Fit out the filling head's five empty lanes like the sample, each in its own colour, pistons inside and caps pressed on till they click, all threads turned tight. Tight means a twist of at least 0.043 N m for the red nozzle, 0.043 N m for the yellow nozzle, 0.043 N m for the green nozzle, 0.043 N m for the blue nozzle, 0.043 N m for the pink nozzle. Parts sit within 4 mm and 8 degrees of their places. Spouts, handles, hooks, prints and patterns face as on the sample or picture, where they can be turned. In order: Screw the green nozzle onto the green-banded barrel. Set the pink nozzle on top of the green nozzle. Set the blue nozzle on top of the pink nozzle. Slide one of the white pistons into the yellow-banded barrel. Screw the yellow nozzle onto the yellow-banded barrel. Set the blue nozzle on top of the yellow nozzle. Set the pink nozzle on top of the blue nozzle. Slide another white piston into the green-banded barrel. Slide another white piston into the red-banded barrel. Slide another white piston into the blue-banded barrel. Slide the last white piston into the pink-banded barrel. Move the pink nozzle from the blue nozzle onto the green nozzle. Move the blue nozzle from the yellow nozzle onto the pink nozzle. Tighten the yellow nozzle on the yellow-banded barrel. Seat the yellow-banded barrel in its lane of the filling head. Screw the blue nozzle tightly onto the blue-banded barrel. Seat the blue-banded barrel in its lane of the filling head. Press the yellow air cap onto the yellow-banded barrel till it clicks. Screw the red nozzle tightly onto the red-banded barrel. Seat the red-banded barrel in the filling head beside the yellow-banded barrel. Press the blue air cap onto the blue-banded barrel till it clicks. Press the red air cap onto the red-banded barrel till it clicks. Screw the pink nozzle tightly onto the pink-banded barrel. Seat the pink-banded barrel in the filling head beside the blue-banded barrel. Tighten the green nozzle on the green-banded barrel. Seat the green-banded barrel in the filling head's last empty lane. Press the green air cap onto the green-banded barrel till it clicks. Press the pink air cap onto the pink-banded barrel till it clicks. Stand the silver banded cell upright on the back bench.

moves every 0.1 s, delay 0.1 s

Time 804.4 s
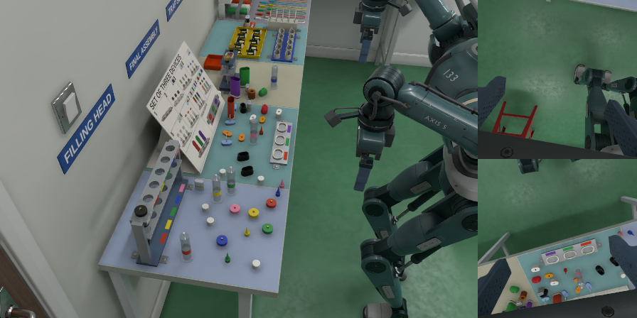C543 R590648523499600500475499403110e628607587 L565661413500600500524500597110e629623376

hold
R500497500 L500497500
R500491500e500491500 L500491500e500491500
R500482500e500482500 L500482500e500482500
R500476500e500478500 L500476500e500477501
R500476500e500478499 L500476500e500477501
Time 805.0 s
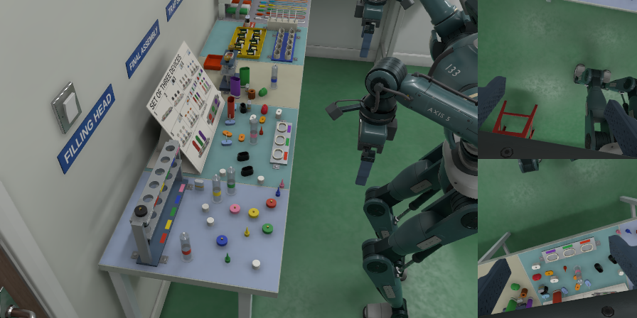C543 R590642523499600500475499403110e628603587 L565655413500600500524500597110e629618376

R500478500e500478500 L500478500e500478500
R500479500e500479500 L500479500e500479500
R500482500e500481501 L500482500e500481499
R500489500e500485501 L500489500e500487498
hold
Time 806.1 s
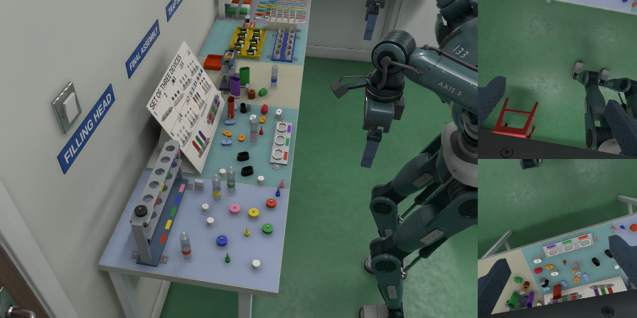C543 R590630523499600500475499403110e628590587 L565644413500600500524500597110e629605376

B516511503
B524517505
B531522506
B538526506
B544530507
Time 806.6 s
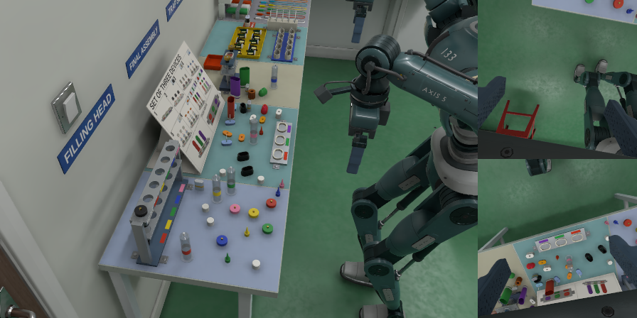C543 R579630518499600500476499403110e615590582 L555644408500600500523500597110e619605371

B547533508
B549534509
B551536509
B552536509
B550535509
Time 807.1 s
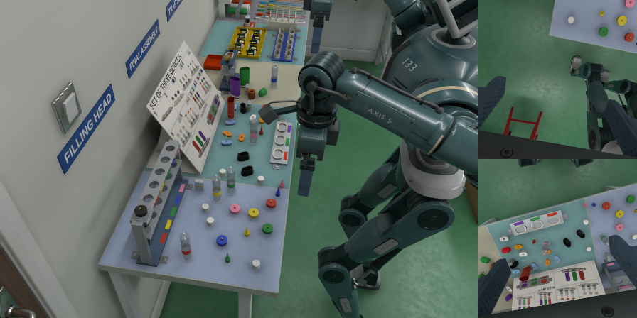C543 R548630503499600500480499402110e582590569 L528644393500600500520500598110e593605358

B548533509
B544530508
B539527507
B532522506
B525517504
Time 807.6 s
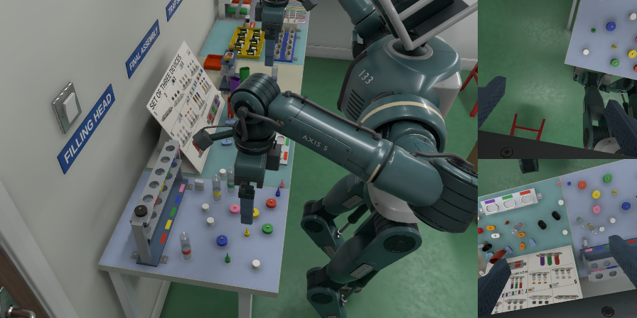C543 R518630488500600500483500402110e551590555 L501644377500600501517499599110e568605345

B518512503
B510507502
hold
hold
hold
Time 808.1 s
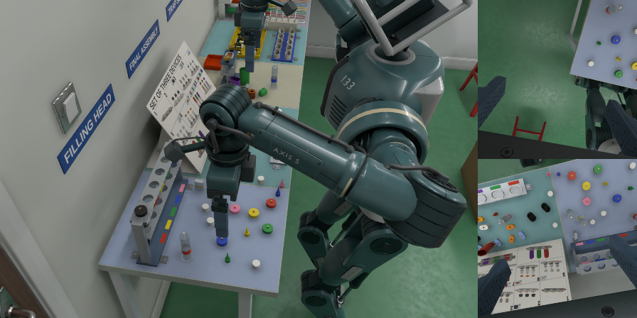C543 R508630483500600500484500401110e541590550 L493644372500600501516499599110e560605340

hold
hold
hold
hold
R500505514500504500460 L508511506
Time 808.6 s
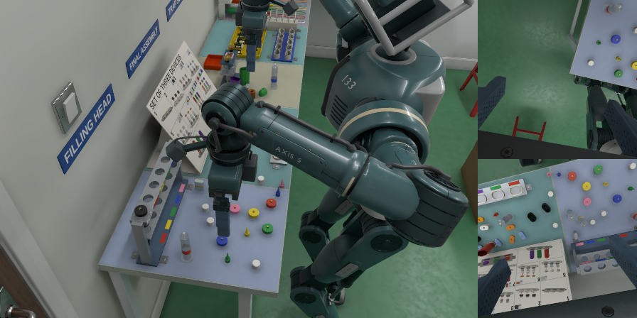C543 R509630483499600500484499401110e541590550 L493644372500600500516500599110e560605340

R500511529500509500460 L516524511
R500516540500512500460 L523532516
R499518546500513500460e517512537 L526537519e512520491
R499519549500514499465e521514537 L526540520500501500500e514513494
R500519550500515500500e522516535 L525541520500503500460e510512495
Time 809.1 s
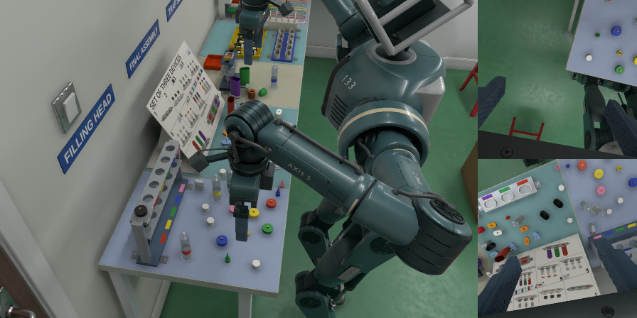C543 R509636500499600499468499405080e546594564 L503657379500600501516499599110e564615336

R500519549501515500500e522518533 L520544520500506500460
R500519549501515500500e523519530 L514546520500509500460
R499519549500515499500e524520528 L505546520500514499460
R499519549500514499500 L496545520500518500460
R499517543501513500500 L489541516500519500460
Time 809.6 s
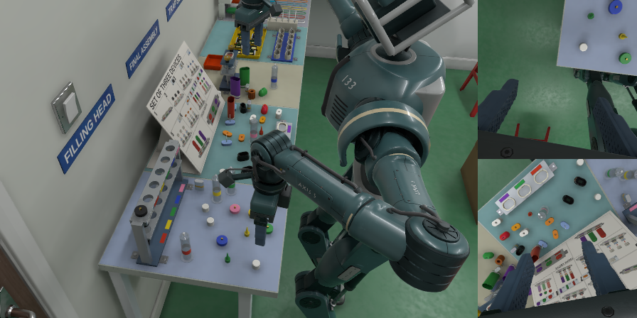C543 R509647527500600499442499419054e559605582 L512681390500600500530500595080e562624333

R500515537501511500500 L486534513500518500460e474578504
R500514536501511500500 L485534513500519501468
R500516543500513500500 L482538516500522501500
R499518548500514500500 L481542517500524500500
R499519549501515500500e521516511 L480545518499526500500
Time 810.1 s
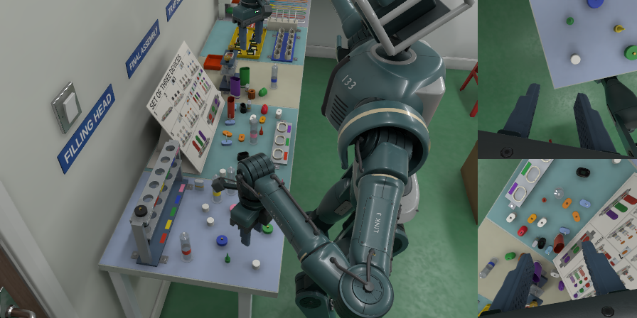C543 R509656550500600499424499435054e570615592 L505703398500600501563499577035e548660337

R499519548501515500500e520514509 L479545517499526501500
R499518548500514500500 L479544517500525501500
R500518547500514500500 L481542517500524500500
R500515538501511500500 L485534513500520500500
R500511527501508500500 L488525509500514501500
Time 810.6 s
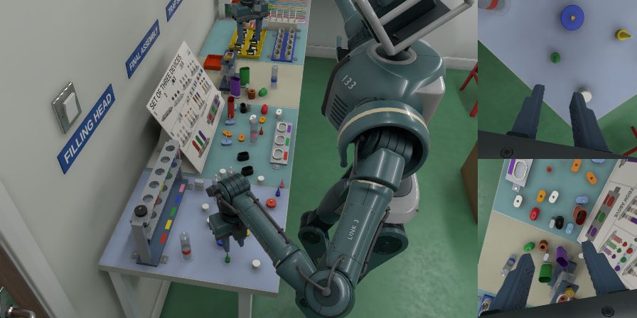C543 R509666577500600499409499458054e581625596 L495728408501600500592499539030e540678349

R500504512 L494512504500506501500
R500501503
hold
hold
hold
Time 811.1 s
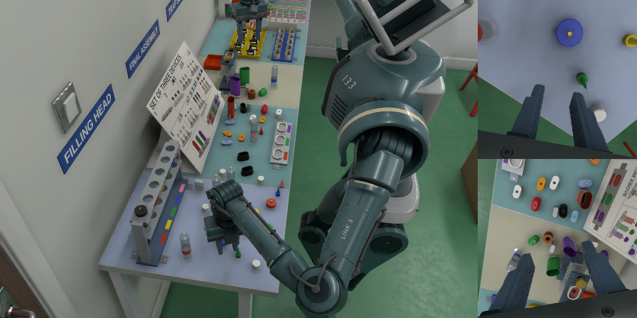C543 R509669584500600500406500465054e582627597 L492735410500600500596500526030e539682352

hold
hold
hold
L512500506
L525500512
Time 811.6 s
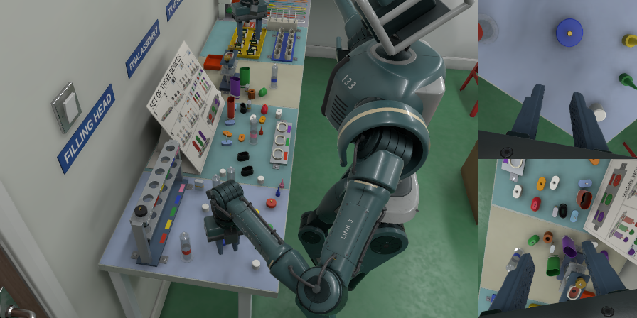C543 R509669584500600500407500464054e582627597 L492735410500600500596500527030e539681352

L535500517
L538500520
L534501518
L525501513
L513500507
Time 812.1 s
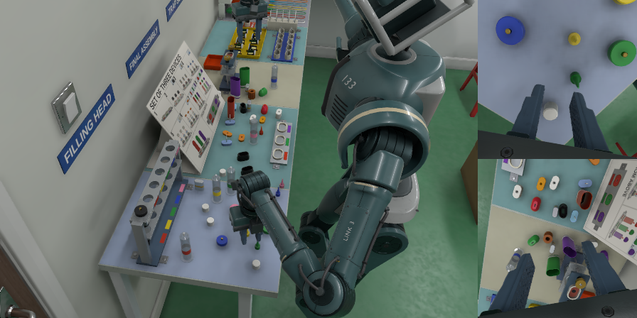C543 R509669584500600500407500464054e582627597 L511735420500600500596500527030e543685353

L504500503
L500500500
hold
L500501500
L500510501
L501519502501501500500
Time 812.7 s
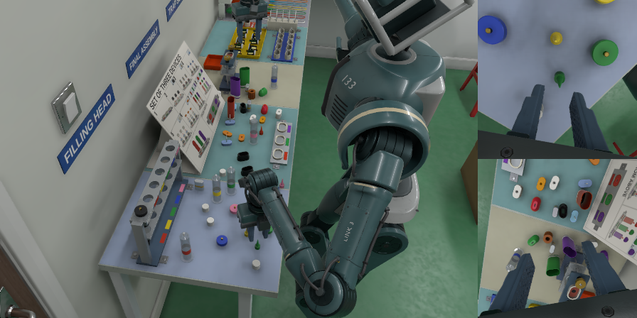C543 R509669584500600500407500464054e582627597 L513735421500600500596500527030e543686353

L501520502
L500518501
L500516501
L500514500500500500481
L500509500
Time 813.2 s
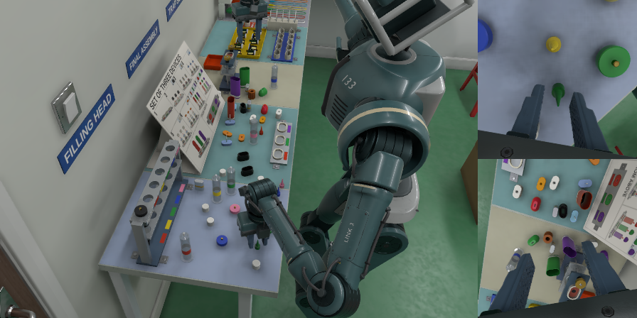C543 R509669584500600500407500464054e582627597 L513745422500600500597500526030e545688354

hold
hold
hold
hold
R503507489500502500476 L499487503500502500496
R506515476500505500500 L497474508500507500500
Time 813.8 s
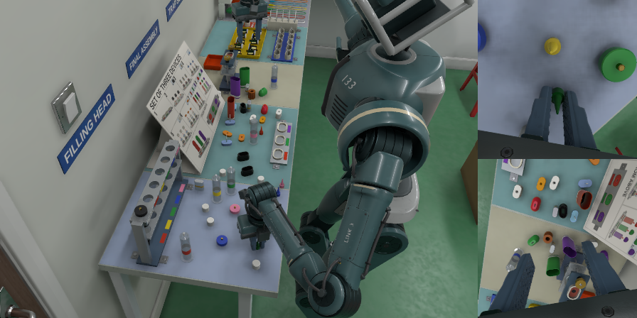C543 R509670583500600500406500465053e582627597 L513747422500600500597500525014e546689354

R509521466500506500500 L492471520499518500500
R510525461500506500500 L487473534499529500500
R511527459500507500500e496499499 L485475541499535500500
R511527458499508500500 L484475543500537500500e453492535
R511526459499507500500 L484475543500537500500e449476533
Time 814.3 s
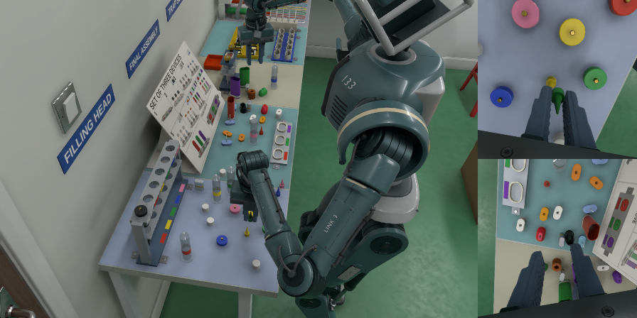C543 R514683563500600501403500477030e582628597 L507732438500600500598500478014e532691366

R511527459500507500500 L484474543500536500500e451469534
R511527458500507500500 L484474544500537500500e457468537
R511526458499507500500 L483474543500537500500e464468539
R511526458499507500500 L483474543500536500500e472473540
R511526459499507500500 L485476540500534500500
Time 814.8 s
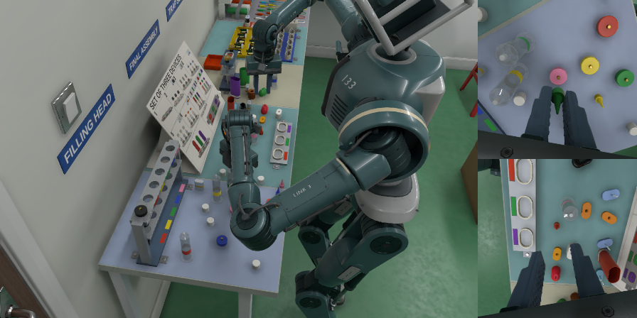C543 R520697540500600500401500490030e571626595 L498717462500600500560500420014e507675386

R511527459500508500500 L488481532500528500500
R511527458500508500500 L492486523500520500500
R511526458499507500500 L496493512501510501500
R511526458499507501500
R511526459500508501500
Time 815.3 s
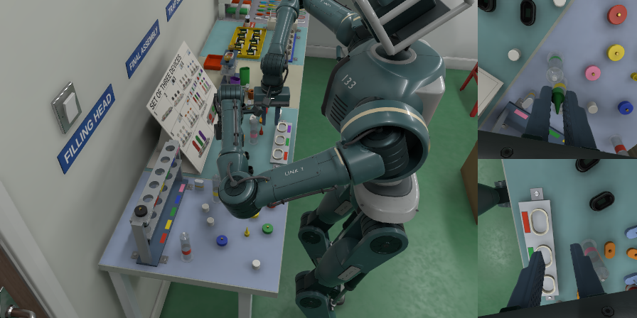C543 R526712517501600500400501503030e549628585 L494710475500600500526500403014e500667401

R511526458500508500500e459518463 L499500499500500500500
R511526458499507500500e463520460
R511526459499507500500 L500500500
R511526460500508500500
R510525461500507500500
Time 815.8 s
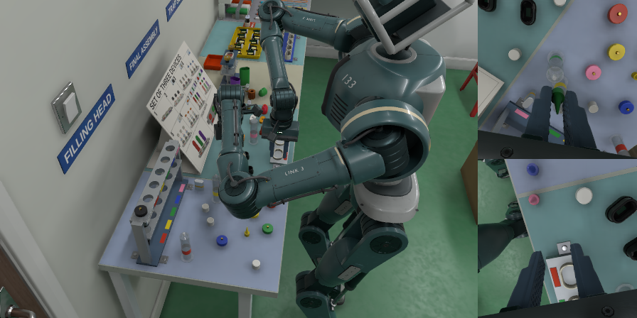C543 R532727494501600500402501517030e527639564 L494710475500600500526500403014e500667401

R508521467499506501500
R507515475499504501500
R504507488500502500500
R501502497
hold
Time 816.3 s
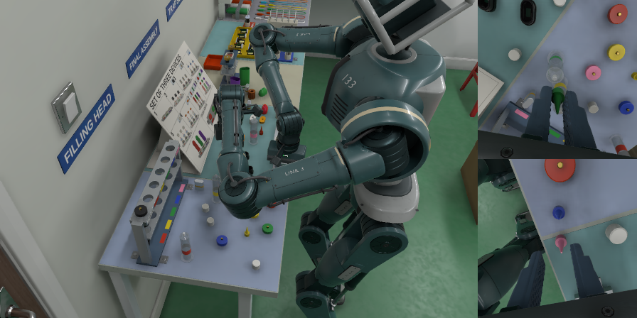C543 R535735481500600500403500525030e520651548 L494710475500600500526500403014e500667401

hold
R500500500
L500501500
L500508502
L500516504
L501517503500500501500
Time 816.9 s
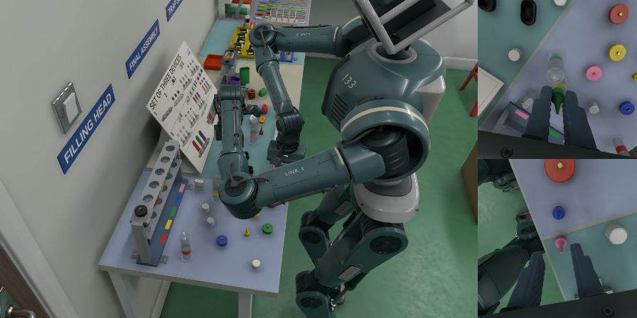C543 R535735481500600500403500525030e520651548 L494711475500600500526500403014e500668401

L501513501
L500511500
L500511501
L500511500
L500510500
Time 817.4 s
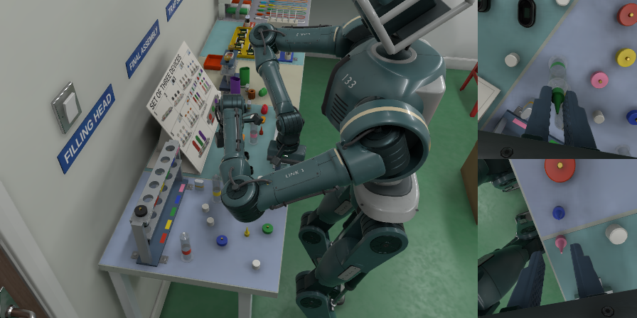C543 R535735481500600500403500525030e520651548 L494719476499600500526500403014e502671402

L500507500
hold
L500504500
L500503500
L500503500500502499500
